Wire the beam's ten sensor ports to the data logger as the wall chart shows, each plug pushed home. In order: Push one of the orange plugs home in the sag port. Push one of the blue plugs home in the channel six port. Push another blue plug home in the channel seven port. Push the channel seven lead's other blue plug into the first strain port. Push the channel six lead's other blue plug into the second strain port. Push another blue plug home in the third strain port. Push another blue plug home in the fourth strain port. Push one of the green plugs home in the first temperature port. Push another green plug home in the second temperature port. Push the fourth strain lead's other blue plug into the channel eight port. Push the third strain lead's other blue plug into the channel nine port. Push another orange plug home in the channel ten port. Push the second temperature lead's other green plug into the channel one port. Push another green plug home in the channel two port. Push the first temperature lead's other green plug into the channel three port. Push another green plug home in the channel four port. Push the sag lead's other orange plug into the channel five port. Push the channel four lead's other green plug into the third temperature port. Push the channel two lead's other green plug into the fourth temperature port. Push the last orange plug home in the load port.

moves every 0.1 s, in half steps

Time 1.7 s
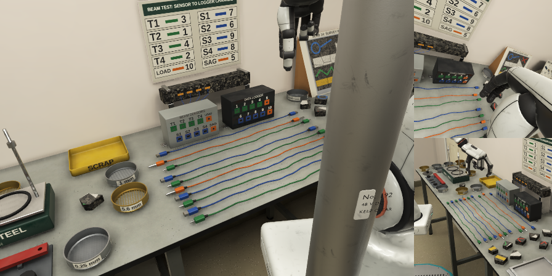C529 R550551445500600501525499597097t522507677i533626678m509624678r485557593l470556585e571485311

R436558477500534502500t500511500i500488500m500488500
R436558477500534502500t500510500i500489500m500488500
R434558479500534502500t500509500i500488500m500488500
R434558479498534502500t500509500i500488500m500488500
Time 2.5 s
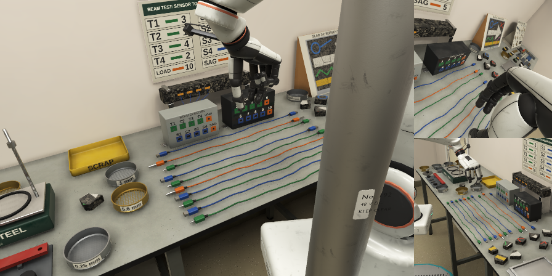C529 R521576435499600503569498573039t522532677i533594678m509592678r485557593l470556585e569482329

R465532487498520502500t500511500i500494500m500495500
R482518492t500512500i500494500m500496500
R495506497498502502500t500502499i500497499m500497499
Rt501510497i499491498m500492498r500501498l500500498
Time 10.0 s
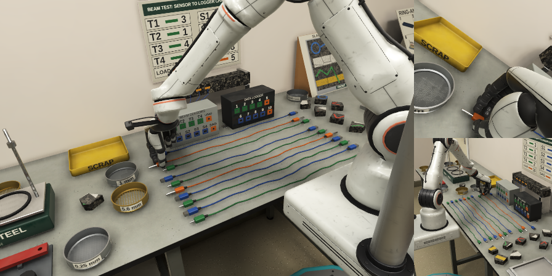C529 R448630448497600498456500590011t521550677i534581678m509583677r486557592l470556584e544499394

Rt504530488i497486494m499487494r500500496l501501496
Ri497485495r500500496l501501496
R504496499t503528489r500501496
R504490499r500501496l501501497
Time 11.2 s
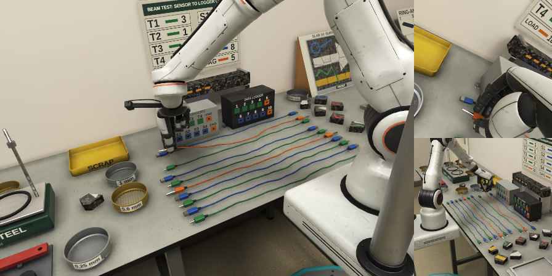C529 R459618452496600499486500599009t521552676i534581678m509583677r486560580l469559573e551494391

R545486519502536498500
R545488517502536498500
R545490519500536498500
R545494519500534500500
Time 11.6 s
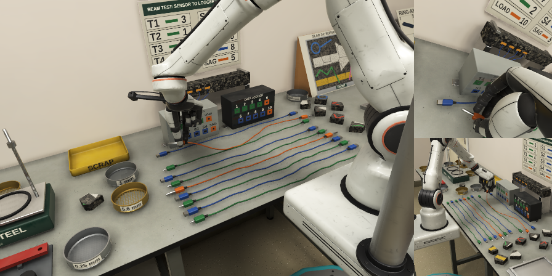C529 R468615457496600500513500599009t521552676i534581678m509583677r486560580l469560573e552494392

R547496519500534500500
R549496518500536498500
R547498519502536498500
R547500519502536498500
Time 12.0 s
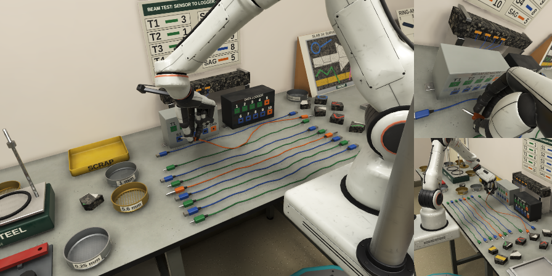C529 R478615461495600502539500592009t521552676i534581678m509583677r486560580l469560573e552494393

R547498519500536498500
R545498519500534498500
R545500519500534498500
R547502521500536500500
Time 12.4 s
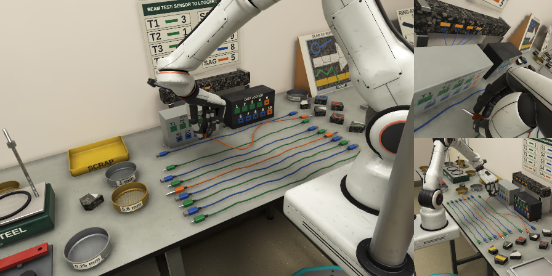C529 R487615466496600503562500578009t521552676i534581678m509583677r486560580l469560573e552495396

R547502519500534500500
R547502519500534498500
R545502519500534498500
R545504519500534500500
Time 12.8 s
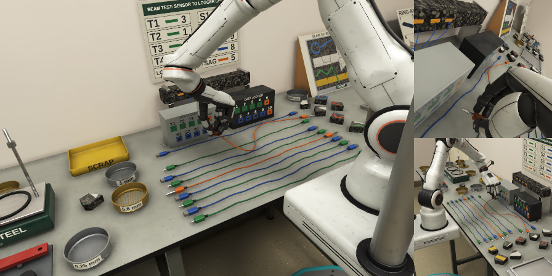C529 R497616470497600503581501559009t521552676i534581678m509583677r486560580l469560573e551496400

R539512520500530500500
R530522524500526498500
R517528523500516498500
R504528518502506500500
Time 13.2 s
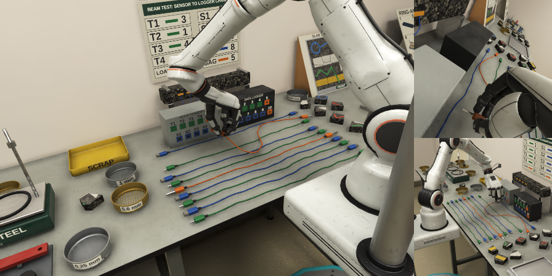C529 R503620475498600503590501543009t521552676i534581678m509583677r486560580l469560573e549499406

R500518508502502500500
hold
hold
hold
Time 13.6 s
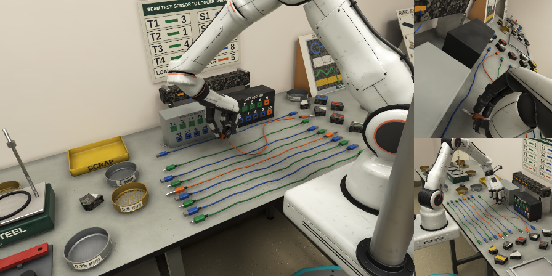C529 R503623477498600504591500542009t521552676i534581678m509583677r486560580l469560573e548501407

hold
hold
hold
R502496498
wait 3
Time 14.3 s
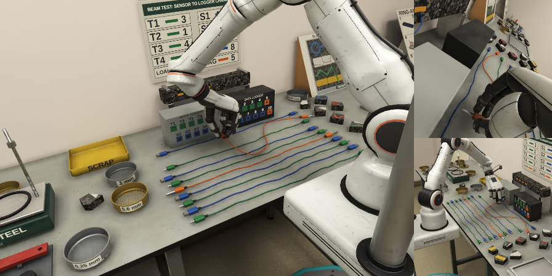C529 R503623476498600504591500542009t521552676i534581678m509583677r486560580l469560573e548501407

R495500515
R488502531498498498500
R490500529
R494498518500500500500
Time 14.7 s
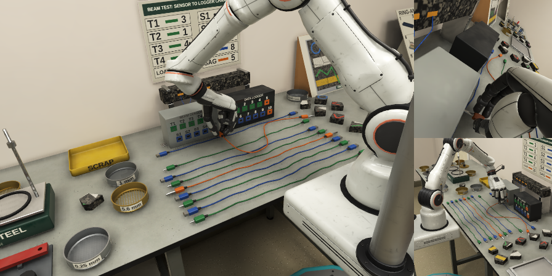C529 R501623481499600503590500543009t521552676i534581678m509583677r486560580l469560573e545504410

R496496511
R498498509
R499498506
R499498506
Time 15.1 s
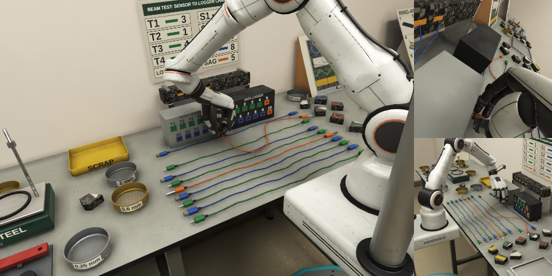C529 R500623483499600503591499543009t521552676i534581678m509583677r486560580l469560573e544505411

R499498506
R499498506
hold
hold
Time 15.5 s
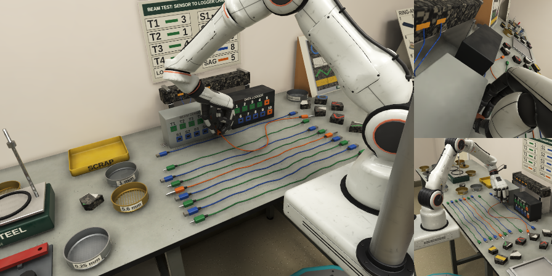C529 R499623485499600503591499542009t521552676i534581678m509582677r486560580l469560573e544506412

hold
R500498500
R498498502
R499498504
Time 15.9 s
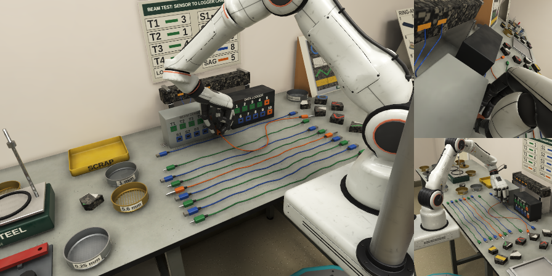C529 R499623485499600503591499542009t521552676i534581678m509582677r486560580l469560573e544506412

R501498504
R500498502
hold
hold
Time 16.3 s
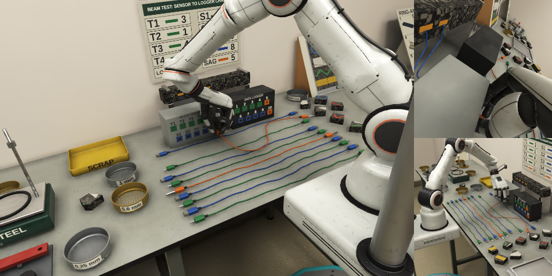C529 R498623486499600503591499542009t521552676i534581678m509582677r486560580l469560573e544506412

R499498504
R495498507
R494498511
R495496513
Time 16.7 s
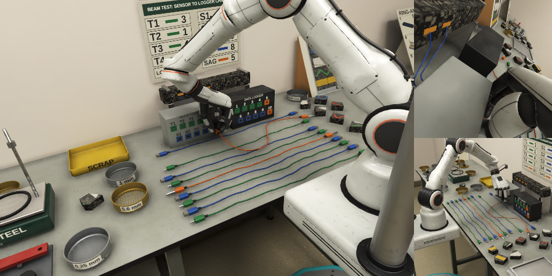C529 R498623487499600503591499542009t521552676i534582678m509582677r486560580l469560573e543507413

R494498511
R494498511
R492498512t504527490i497484494r500501499
R492496512
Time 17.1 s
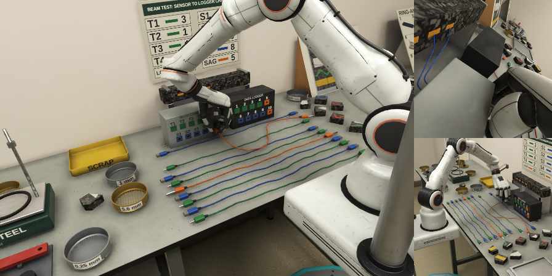C529 R497623488500600503591499542009t520552676i533582678m508582677r486560579l469560572e542509414

hold
hold
R495498507t504521493i498488496m500490496
R497498503t501507498i499496499m500497499
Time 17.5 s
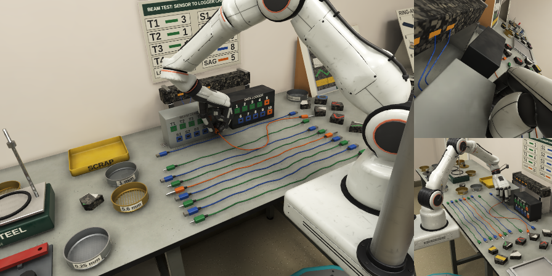C529 R497623489499600503591499542009t520552676i533582678m509583677r486561579l469560572e542509414

Rt499500500i500501500m500501500
R498498500t499499500i500501500m500501500
Rt500498500i500501500m500501500
R502498500500500502500
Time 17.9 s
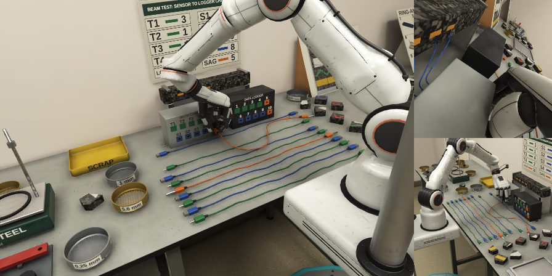C529 R497623489499600504591499542014t520549676i533584679m509585678r486561579l469560572e542509414

R506500491500506502500i500500499m500500499
R510504481500512502500
R509504484500510502500
hold
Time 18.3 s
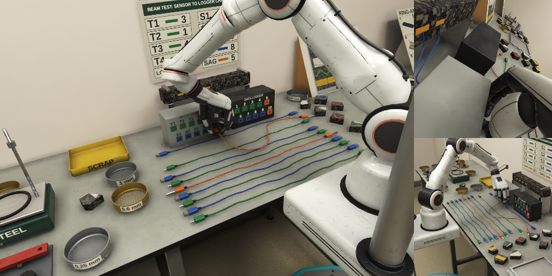C529 R498624486498600504593500536014t520549676i533585678m509585677r486561579l469560572e543508413

Rm500498500
Ri501499500
Rt502502500i501498500m500500501r500496515l501496512
Rt502504500i500496500m500497501
Rt501504500i499500500
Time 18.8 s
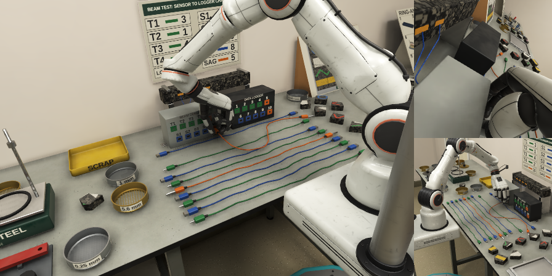C529 R498624486498600504593500536011t521551677i534583678m509582678r486556593l470555584e543508413

Rt500499500i500501500m500495500
Rm500498500
Rt501511497i499493498m500495497r500501498l501500499
Rt503523493i498488496m499491495r500500496l501500496
Rt504530489i497485495m499487493r500500496
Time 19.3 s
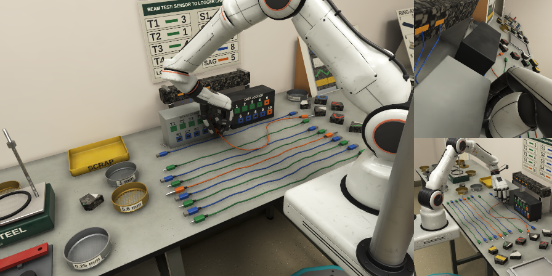C529 R498624486498600504593500536008t521552676i534583678m509580678r486557592l470556583e543508413

Rr500500496l501501496
R498496500i497485495r500500496l501501496
R493494504r500501496
R491494508m499487494r500501496l500501497
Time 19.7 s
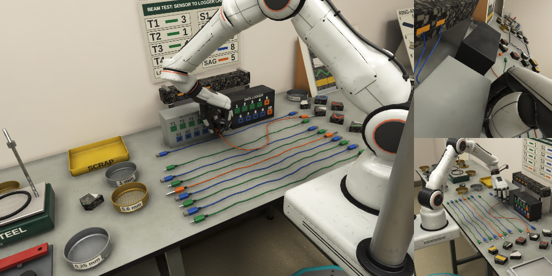C529 R497624486498600504593500536007t521554676i533583678m509580678r486557586l470557578e542508414

R489494515t504527489r500501496l500501497
R488494519
R488494521i498483494r499501497l500501497
hold
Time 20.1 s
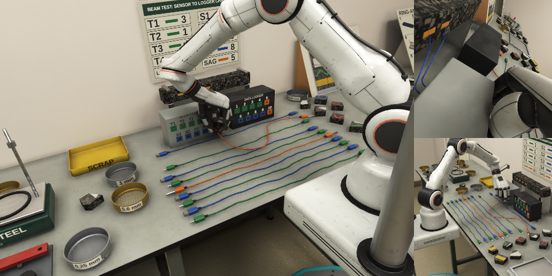C529 R496624488499600503593500536006t520555675i533584679m508581678r486558582l470558574e541510415

R492494512r500502498l500501498
hold
Rr500502499
R494496509t505526490
R497496505t504518493i498488495m500490495r499500502l501499502
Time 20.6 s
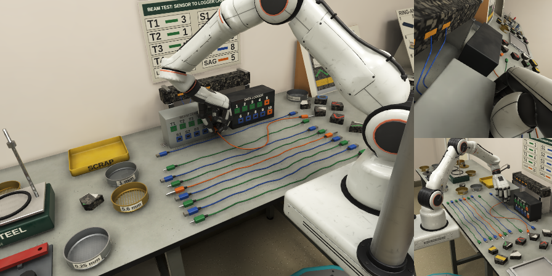C529 R496624488499600503593500536006t520555675i534584679m508581678r486560580l469559572e541510415

R500498502t503503498i499496498m501499498r500498508l501498508
R502498502t502493501i500502499m501505500r500498507l501498507
Rt501491502i500502500m500506501r500498510
R502496502t501492502i500502500m500505501l501498504
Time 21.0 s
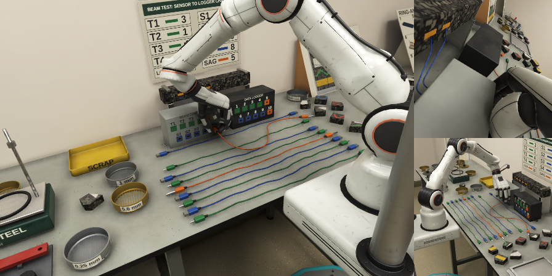C529 R496624488498600504593501536018t521547677i534586678m509586678r486557591l470556580e541510415

R504496499t500494501r500500503l500498504
R506490499t501497500r500500501l500500503
R505482497t500499500m500499500l500500502
R511466494500504500500t500502500
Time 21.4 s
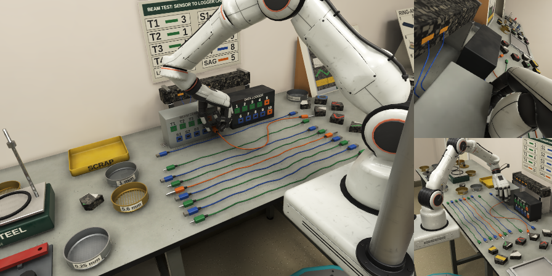C529 R497621488498600504593501536022t521544677i534587678m509587678r486557594l470555584e542508414

R520454490500508500500i500499500
R543462489500518500500
R561480491500530500500
R571494495498536498500
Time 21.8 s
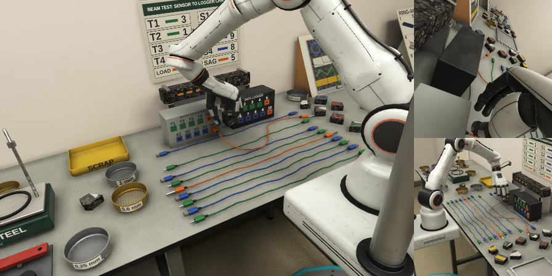C529 R507615486498600505598501520019t522546677i533586678m509587678r486557594l470555584e548504413

R569500496498538498500
R571502495500538498500
R571500495500538498500
R571498497498538500500
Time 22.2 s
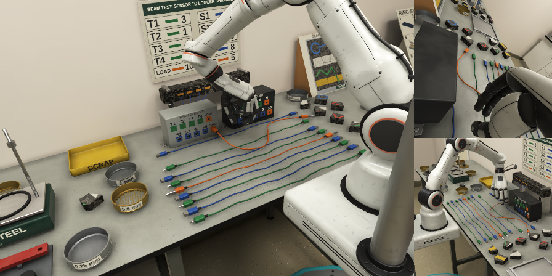C529 R522615486499600505600501491019t522546677i533586678m509587678r486557594l470555584e553502415

R569500498498538500500
R569500496498536498500
R569498496498536498500
R571498495500536498500
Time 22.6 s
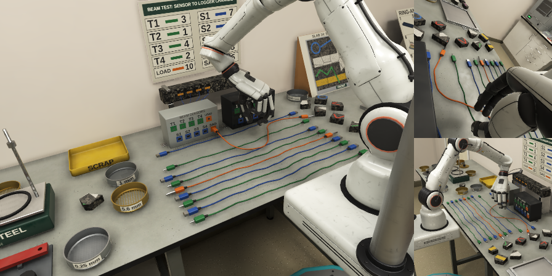C529 R537615486500600504593501464019t522546677i533586678m509587678r486557594l470555584e559501418

R571500495500536498500
R569500496498536498500
R569500498498538498500
R569500498500538500500
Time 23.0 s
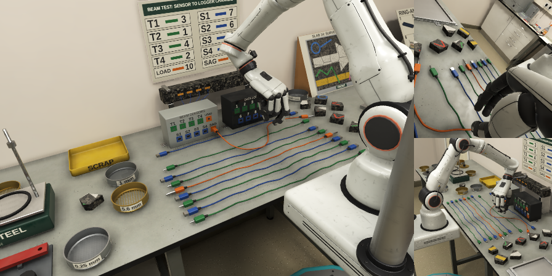C529 R552616485502600503579500439019t522546677i533586678m509587678r486557594l470555584e566500421

R569502496500536500500
R568504494500536498500
R567506496498536498500
R565506496498536500500
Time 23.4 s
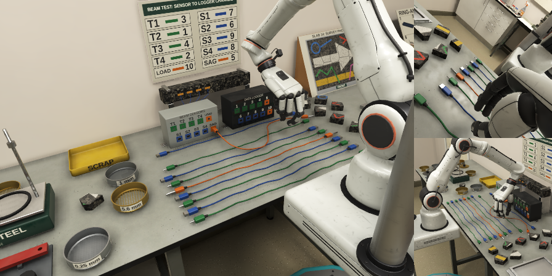C529 R567617485502600502559500420019t522546677i533586678m509587678r486557594l470555584e573499424

R563504497500532500500
R548504496500524498500
R532502495500518498500
R516502497
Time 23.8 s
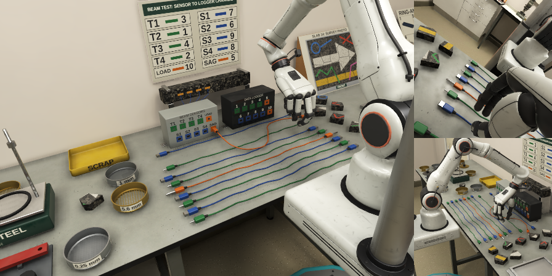C529 R576618484503600501545500411019t522546677i533586678m509587678r486557594l470555584e578499426

hold
hold
R500498498500500500500
R504498499
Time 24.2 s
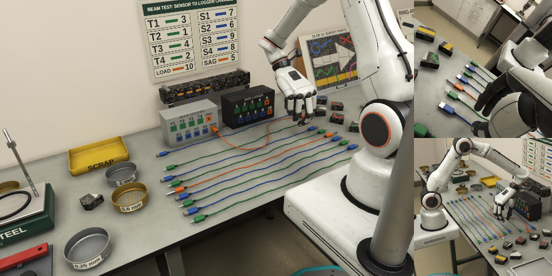C529 R576618484503600501545500410019t522546677i533586678m509587678r486557594l470555584e579499426

R515504505
R529512512
R541520520
R550524522
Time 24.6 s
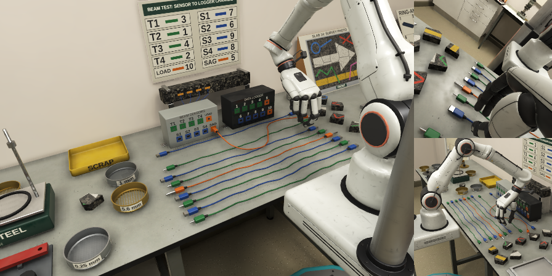C529 R583621488503600501545500410019t522546677i533586678m509587678r486557594l470555584e580501429

R547524521
R538522516
R522520508
R511522504
